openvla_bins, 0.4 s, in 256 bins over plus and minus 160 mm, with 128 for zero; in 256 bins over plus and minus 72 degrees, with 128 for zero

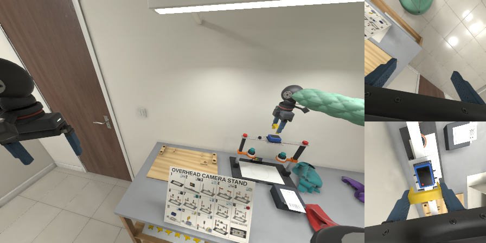R 569 37 731, 1 87 50, -23 49 -84, 57. L -372 96 352, 0 87 50, -96 14 -25, 110. Base. Camera 798, 0 -87 -50

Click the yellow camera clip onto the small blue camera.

132 157 143 128 128 128 110 128 128 128 128 128 128 255 128 128 128
